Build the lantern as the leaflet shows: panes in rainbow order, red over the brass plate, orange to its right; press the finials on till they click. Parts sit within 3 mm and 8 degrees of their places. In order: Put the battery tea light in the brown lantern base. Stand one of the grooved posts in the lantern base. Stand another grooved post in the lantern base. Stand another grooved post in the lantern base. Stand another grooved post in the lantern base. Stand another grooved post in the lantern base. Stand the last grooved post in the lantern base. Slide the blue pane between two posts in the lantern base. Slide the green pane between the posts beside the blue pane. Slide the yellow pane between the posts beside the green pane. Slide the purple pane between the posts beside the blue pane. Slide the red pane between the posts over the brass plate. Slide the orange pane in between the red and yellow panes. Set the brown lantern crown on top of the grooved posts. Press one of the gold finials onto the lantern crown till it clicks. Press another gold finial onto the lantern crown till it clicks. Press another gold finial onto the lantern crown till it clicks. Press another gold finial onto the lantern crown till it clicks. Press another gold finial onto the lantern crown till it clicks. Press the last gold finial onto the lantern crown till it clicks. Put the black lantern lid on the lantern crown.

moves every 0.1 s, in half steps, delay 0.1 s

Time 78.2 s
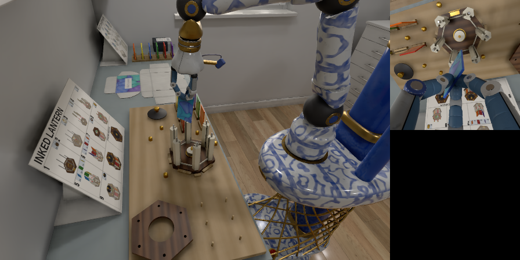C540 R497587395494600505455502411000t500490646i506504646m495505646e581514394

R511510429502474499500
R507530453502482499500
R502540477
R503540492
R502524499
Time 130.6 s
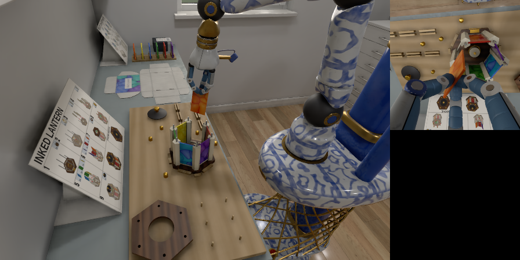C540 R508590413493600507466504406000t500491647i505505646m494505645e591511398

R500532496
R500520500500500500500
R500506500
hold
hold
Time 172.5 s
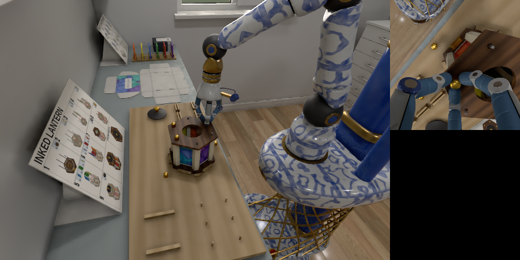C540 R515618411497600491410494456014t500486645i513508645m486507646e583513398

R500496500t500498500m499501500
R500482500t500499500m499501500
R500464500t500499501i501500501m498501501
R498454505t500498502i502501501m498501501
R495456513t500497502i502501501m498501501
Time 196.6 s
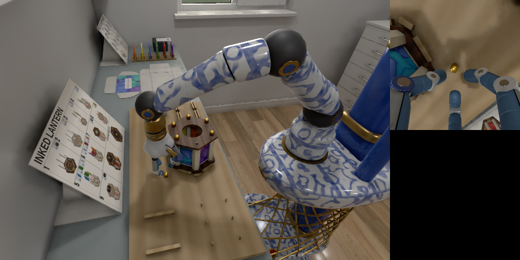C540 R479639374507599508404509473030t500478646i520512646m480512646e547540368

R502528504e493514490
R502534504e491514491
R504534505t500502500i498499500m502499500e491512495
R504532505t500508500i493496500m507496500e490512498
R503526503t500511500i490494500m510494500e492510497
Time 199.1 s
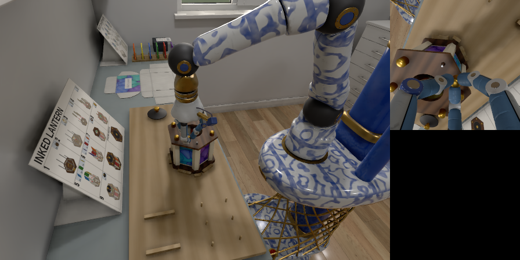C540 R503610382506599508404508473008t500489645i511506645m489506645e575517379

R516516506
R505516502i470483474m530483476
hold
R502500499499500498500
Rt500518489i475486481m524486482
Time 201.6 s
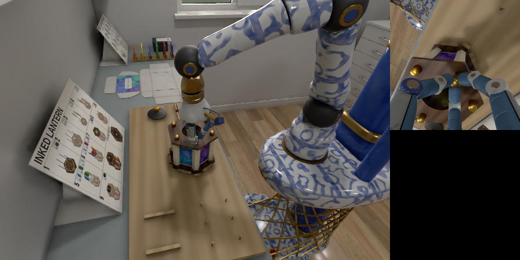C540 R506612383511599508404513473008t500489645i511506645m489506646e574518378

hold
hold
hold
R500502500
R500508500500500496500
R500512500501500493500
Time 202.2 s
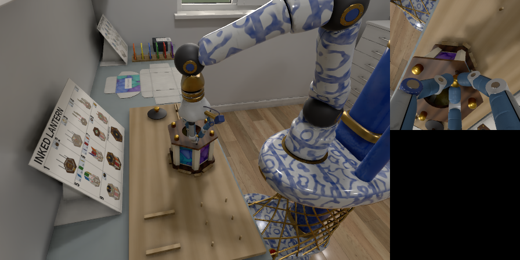C540 R506612383512599508405514473008t500489645i511506645m489506646e573519378

R498512501502500495500
R500510500501500497500
R500510500501500497500
R500512500
R500512500t500516491i477488484m522488485
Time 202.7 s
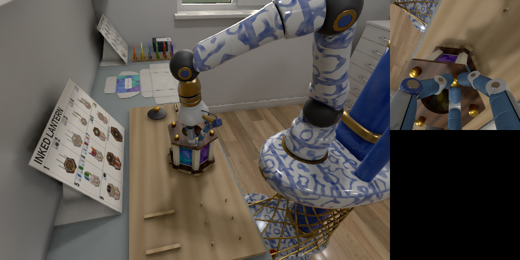C540 R506616383516598509405518474008t500489645i511506645m489506646e570521376

R500508500m522488484
Rt500515491i478488484m522489485
Rt500517490i476487482m524487483
Rt500515491i478488484m522489485
hold
R498510501
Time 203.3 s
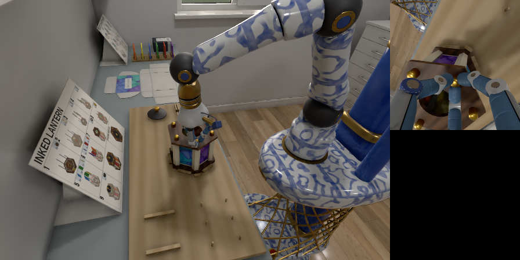C540 R506616383516598509405517474008t500489645i511506645m489506646e570521376

R498520501
R500524500t500518490i475487482m524487482
R500526500t500523486i472485477m528484477
Rt500526483i469483473m532482472
Rt500527482i468483474
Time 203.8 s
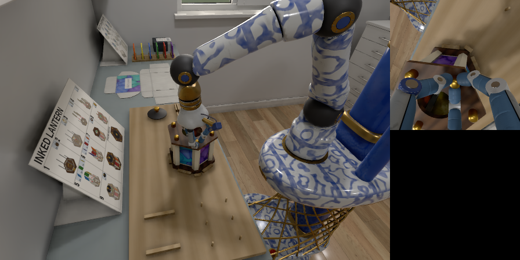C540 R506618382515598509405517473008t500487645i511504643m488505644e569521376

R501506502i469485475
R501494502m532483474
R501492502
R501494502
hold
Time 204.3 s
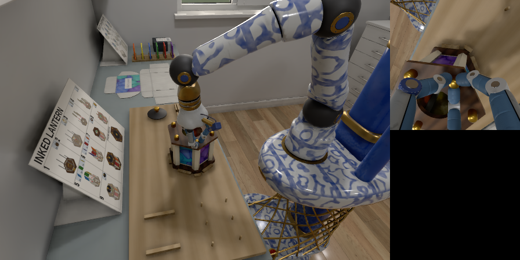C540 R506617383516598509405517473008t500487646i510504643m488505645e569521376

hold
R500498500t500519489i478488485m523488484
R500500500t500505498i494497497m506497497
Rt500499500i500501500m499500500
Ri500501500m499501500
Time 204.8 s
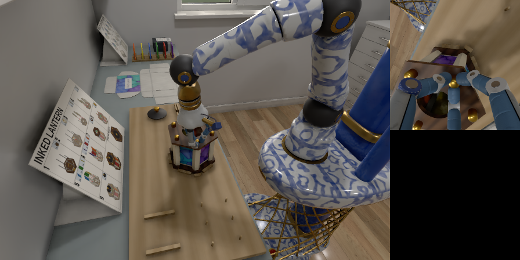C540 R506617383515598509405517473012t500485647i512505644m487506645e569521376

Rt500499499i501501499m499501499
Rt500499499i501501499m499501499
Rt500499499m499501500
R500494500
R500476500
R500460500
R502454499t500498501i502502502m498501501
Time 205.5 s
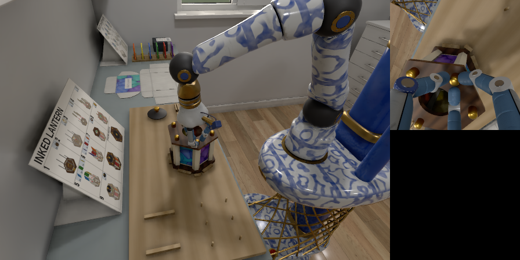C540 R506614383515598509405517474016t500483645i513506644m486507645e571520377

R502462499i503503502m498502501
R500478500t500498501i503503502m498502501
hold
Rm499501501
Ri501501501
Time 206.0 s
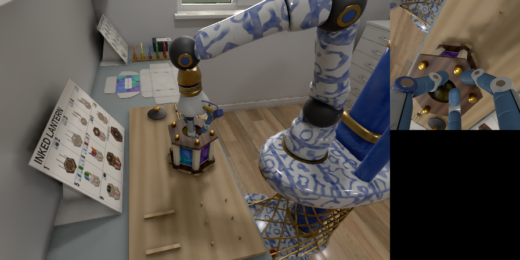C540 R506607383515598509405517473022t500481646i516509646m484509646e573519378

Rt500499500 B501499500
B507493500
B516485500
B519482500
B515486500
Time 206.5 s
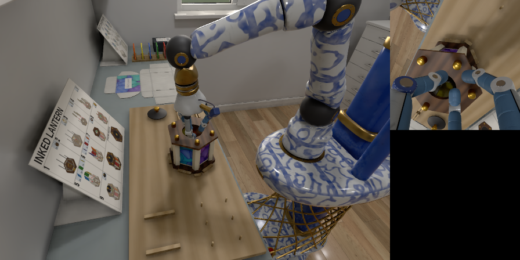C540 R500607386516598509405517474024t500480646i517510647m483509647e566519382

hold
hold
hold
hold
hold
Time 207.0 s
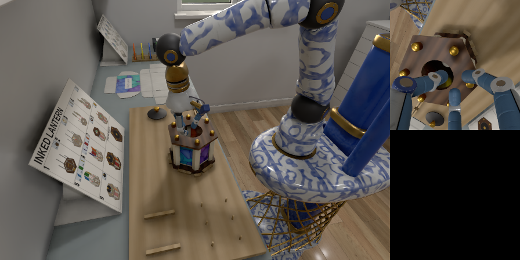C540 R497608388516598509405517473024t500480646i517510647m483509647e564519383

hold
R498484505
R494470511t500497500i502502500m498502500
R486478531499500503500t500492500i507504500m493505500
R477496550t500491500i508505500m491505500
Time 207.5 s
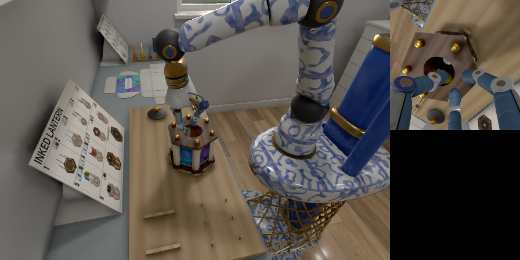C540 R497604390515598509405517473026t500478646i518511647m482510647e564519385

R466512573497500503500m493504500
R457524588498502505500i504502500
R453528599496502506500
R452530602496500506500
R451532604497500508500
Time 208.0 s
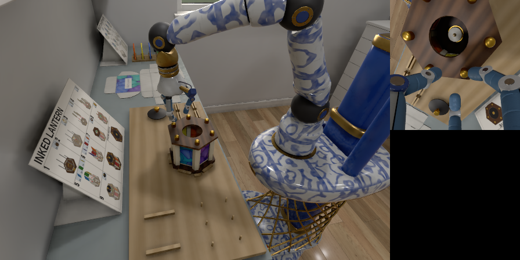C540 R486608412512599505404513474044t500470646i526515647m474515647e552524390

R450532602499500507500
R450530602499500507500
R450532602497500508500e443542544
R453532603497502508500e446548549
R452532602497502508500
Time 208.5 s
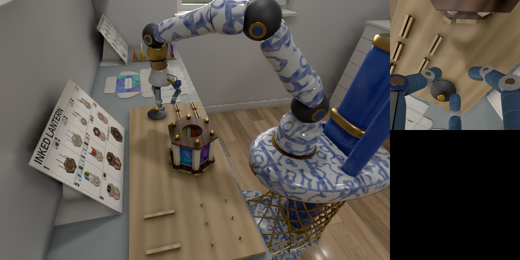C540 R473617439507600502404507474044t500470646i526515647m474515647e536535403

R451530600498500510500
R454530596500500509500
R463538577499500507500
R473544552
R485542529
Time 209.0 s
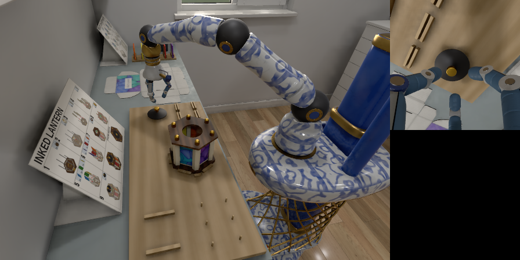C540 R462626463502600500403502475044t500470646i526515647m474515647e526551419

R492536512
R497522503
hold
hold
hold
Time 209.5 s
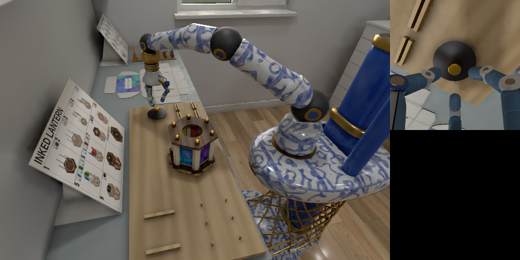C540 R460633466501600500403501475044t500470646i526515647m474515647e525553421

R500514500498502501500
R503528501
R503534501
R500534500t500502500i497499500m503498500
R500534500t500508500i492496500m508495500
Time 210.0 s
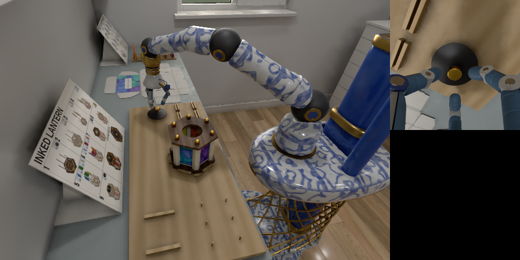C540 R460639466500600500403500476044t500470646i526515647m474515647e524555421

R501528502t500512500i489494500m511494500
R500516500t500512500i489493500m511494500
R500504500t500502499i496497498m504497498
Rt500506497i491495495m509494495
Rt500512494i484491490m516491490
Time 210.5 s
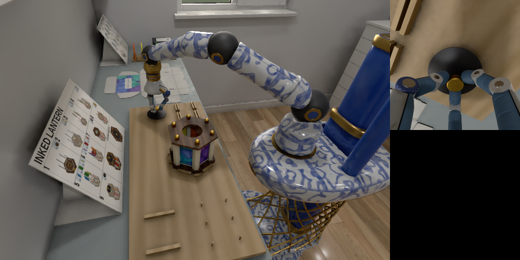C540 R461644466500600500403500476021t500481646i516509647m484509647e523557421

Rt500515493i482490489m519490489
hold
hold
Ri483490490
R500490500
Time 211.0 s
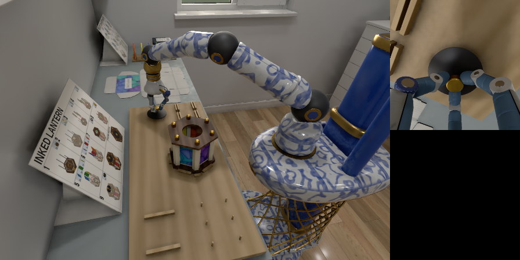C540 R461644466500600500403500476018t500483646i515508645m486508646e523557421

R500472500
R503448497
R508430490e515468484
R514424478e519458474
R523424463e527448468
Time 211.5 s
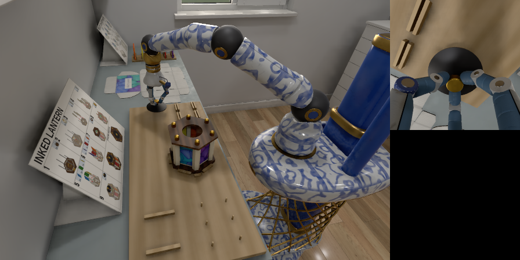C540 R462629464500600500403500476018t500483646i515508645m486508646e527549418

R534430445
R547438425501500497500
R554446413
R558452407
R560454406
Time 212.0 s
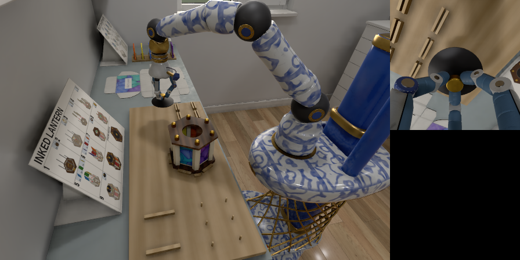C540 R474614444500600500403500475018t500483646i515508645m486508645e542530404

R562456405500500496500
R560456406
R560456406
R559458404
R559460404
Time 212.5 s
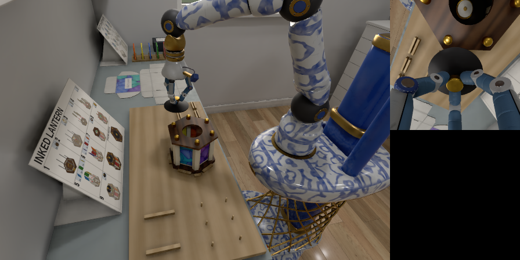C540 R490602418501600501403501475018t500483646i515508645m486508645e565517396

R554472413500500496500t500514493m517489490
R548494427
R533518443
R523538463
R512546479
